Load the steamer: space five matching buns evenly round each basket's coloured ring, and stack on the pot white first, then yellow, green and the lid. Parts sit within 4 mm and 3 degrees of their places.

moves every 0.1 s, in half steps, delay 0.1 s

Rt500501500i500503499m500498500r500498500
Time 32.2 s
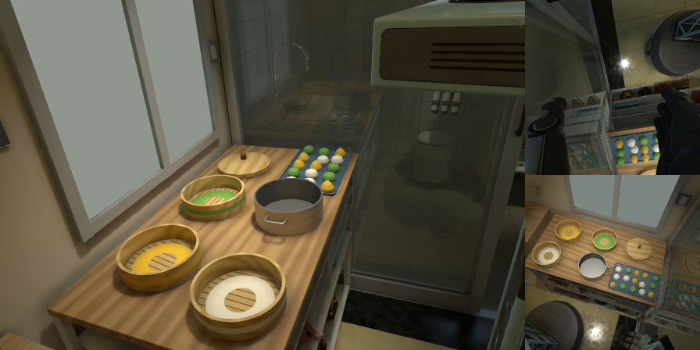C527 R654598560500600500442500418152t500408676i530590678m500590678r470590678e669444481

Rt500491495i500513494m500500499r500500499
Rt500506503m500487505r500487505
Rt500512505i500513493m500487504r500487504
Rt500513506i500512493m500487504r500487504
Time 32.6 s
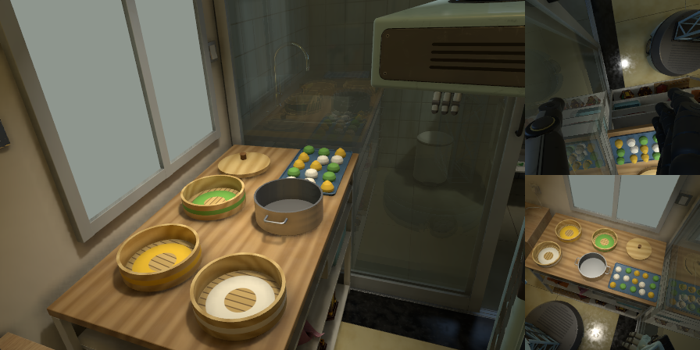C527 R654597560500600500442500418152t500407676i530601673m500584680r470584680e669444481

Rt500508503i500512492m500486503r500486503
Rt500505502i500512492m500487503r500486503
Rt500503501i500511492m500489502r500486503
Ri500511492m500493501r500486502
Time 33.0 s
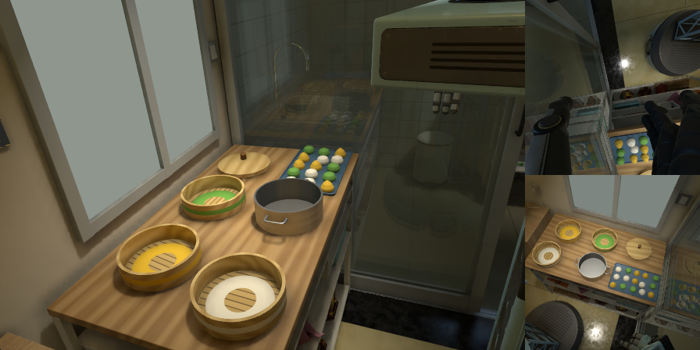C527 R654597560500600500442500418126t500418680i530616664m500567684r470567684e669444481

Rt500502500i500509492m500495500r500486501
Rt500502500m500496500r500486501
Rt500502500i500504496m500496499r500486500
Rt500504501i500504496m500496500r500486500
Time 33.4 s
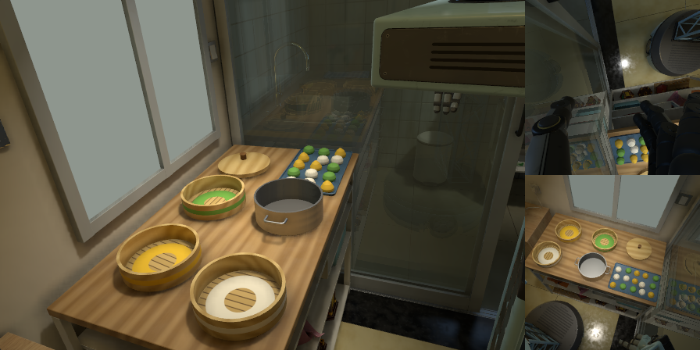C527 R654598560500600500442500418117t500421681i530623659m500561685r470550686e669444481

Rt500505501m500496499r500486499
R495498498t500505501i500504496m500496499r500486499
R477492488t500504500m500496499r500487498
R454486475t500504500m500496499r500487498
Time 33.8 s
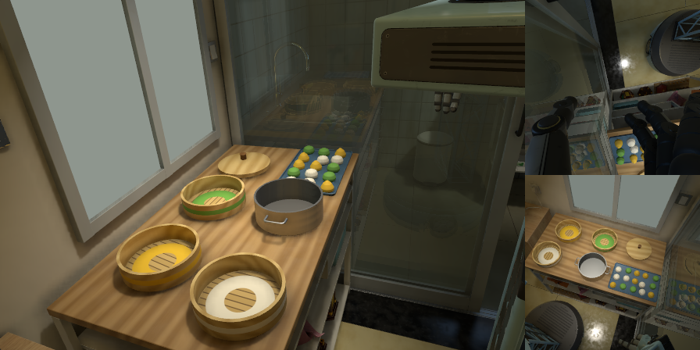C527 R653597559500600500442500418106t500425682i530624658m500555684r470533685e669444481

R426478460t500505500i500504496m500496499r500487497
R408470450t500506501i500504496m500496499r500487497
R398468448t500506500i500504496m500496499r500487496
R399468446t500506500m500496499r500487496
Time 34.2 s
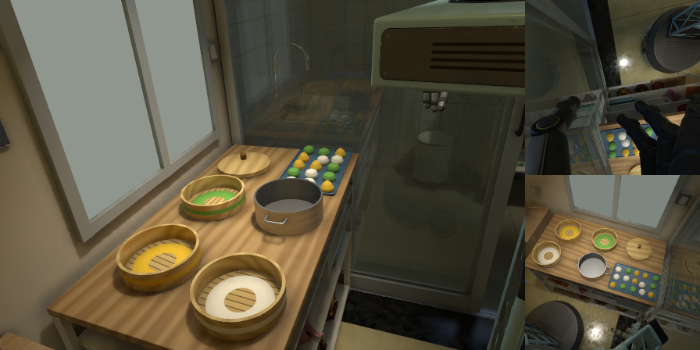C527 R638593551500600501442501418096t500431682i530626656m500550682r470518682e663435482

R399470446t500505500m500496499r500488495
R399470446t500506500m500496499r500488495
R403470448t500506500m500496499r500488495
R411472454t500507499m500496498r500488494
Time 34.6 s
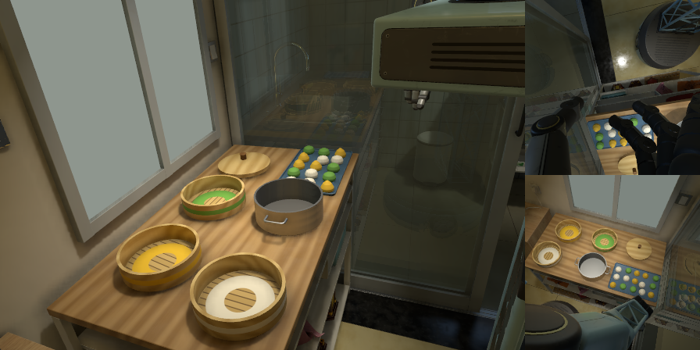C527 R617587540500600501442501418085t500437682i530626655m500545681r470503676e650422484

R430478465t500507499r500489494
R450486474t500507499m500496499r500489494
R475494487t500508499m500496499r500490494
Rt500508498m500497499r500493495
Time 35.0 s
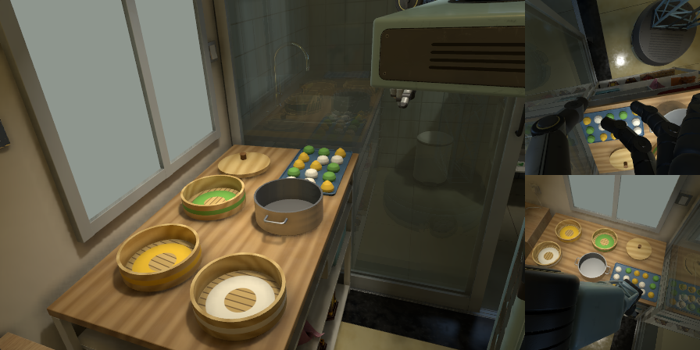C527 R604583533500600500442500418073t500445681i530626655m500541679r470489669e640414485

Rt500508498m500498499r500496496
Rt500507497r500498496
Rt500508497r500498497
Rt500508497r500498497
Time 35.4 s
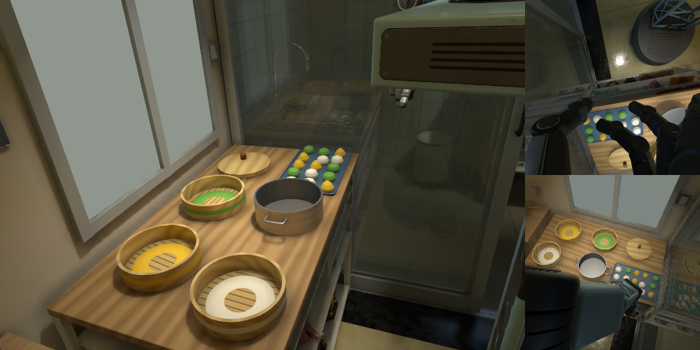C527 R604583533500600500442500418060t500455679i530626655m500538678r470483664e640414485

R499498502502498501500r500498496
R499498506503496499500r500498496
R498498514505496498500r500498496e495500502
R496496520507494499500i500502498r500498496
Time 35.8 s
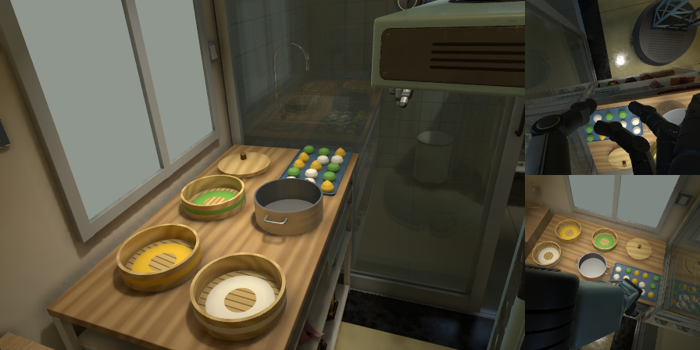C527 R604582534500600501444501417054t500461676i530626655m500538678r470481659e639414485

R493496525509490500500r500498496
R491494531510488498500r500498496
R488492536512486497500r500498496
R486490542514484498500r500498496e477492507
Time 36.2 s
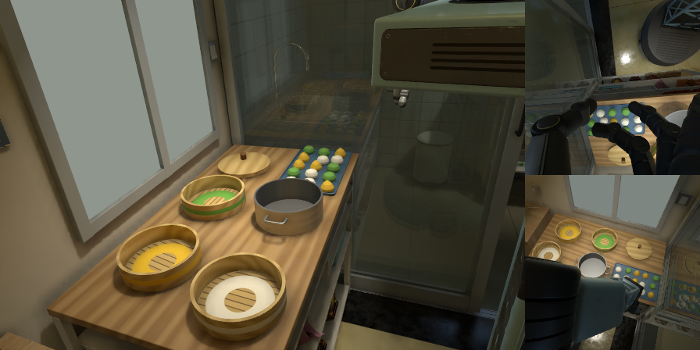C527 R603581540501600507449507414054t500461676i530627655m500538678r470478654e637414486

R484488545514482498500i500501499r500498496e480494506
R481486548516480498500r500499496e475494506
R472484553519476497500r500499496e468490508
R467480555519474497500r500499496
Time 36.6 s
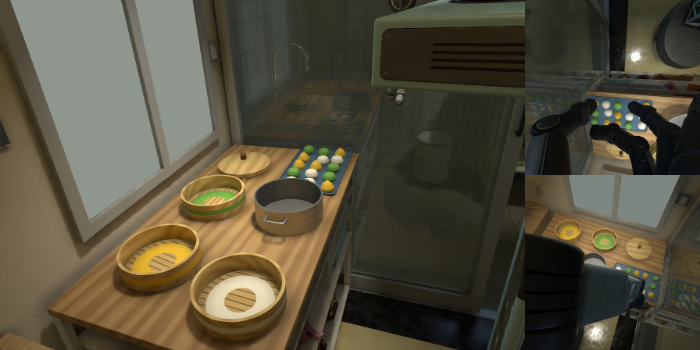C527 R599579550500598518461517409054t500461676i530627655m500538678r470476649e633412487

R460478555519472497500r500499496
R458476556518470499500r500499496
R451472555520468500500r500499496
R445470554520466500500r500499496e456486505
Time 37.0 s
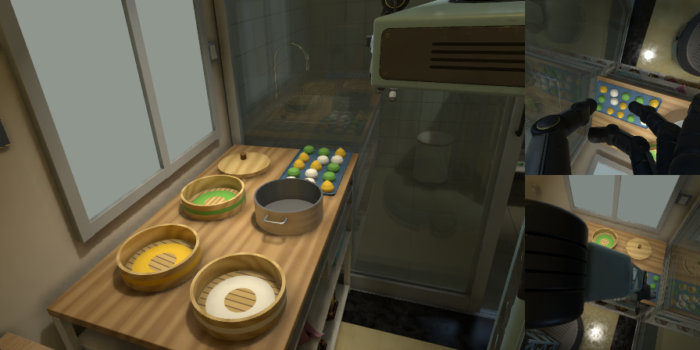C527 R591575561497595530481529406054t500461676i530627655m500538678r470475644e626411489

R437468548518464499500r500499496e452484505
R432468544516462498500r500499496e455486504
R429466541516460498500r500499496e457486503
R427466535515460500500r500500496e458486501
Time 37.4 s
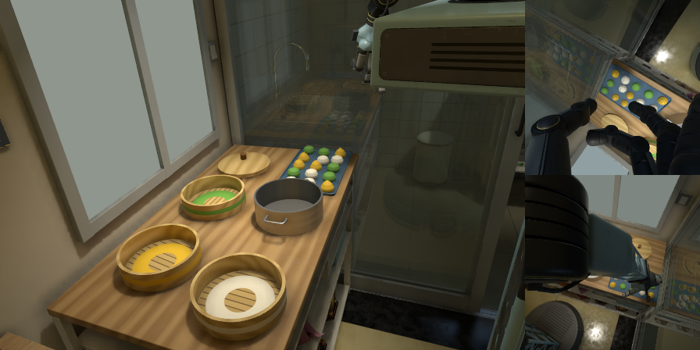C527 R578568571488591539505540408054t500461676i530627655m500538678r470474639e617408490

R422466527513458499500r500500496e460488502
R419468519512456499500r500500496e461488500
R418468512510456498500r500500496
R421470506508456497500r500500496e462490496
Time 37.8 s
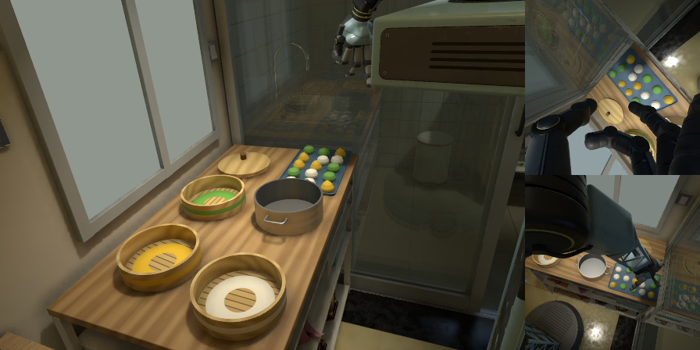C527 R561562576476588542532547418054t500461676i530627655m500538678r470474634e607405490

R422472498507454494500r500500496e464490497
R423474492505450494500r500500496e462488496
R423474485504450491500r500500496e455486493
R436480480502456490500r500500496e458488492
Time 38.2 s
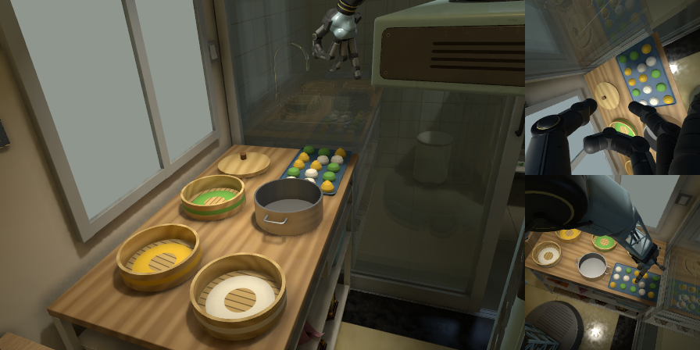C527 R546556575467587536558549435054t500461676i530627655m500538678r470473629e598402489

R444480477502456490500r500500496
R451482476500458489500r500500496e460488491
R459486475499460487500r500501496e458488490
R463486475498460484500r500501496e457488489
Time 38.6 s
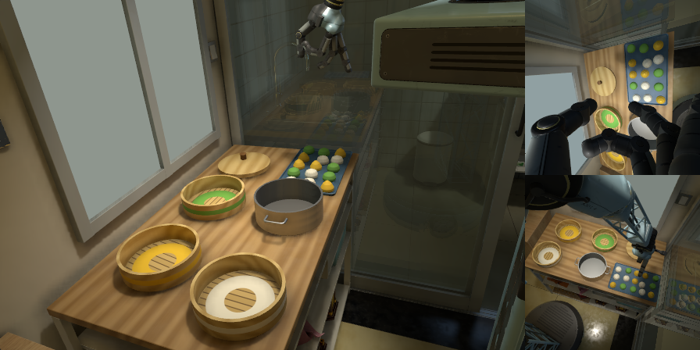C527 R535553570465590527578544456054t500461676i530627655m500538678r470474624e590400488

R470486474497462481500r500501496e459488488
R478486475497464481500e462488487
R484486477497468481500e464490488
R489486480497470481500e466490487
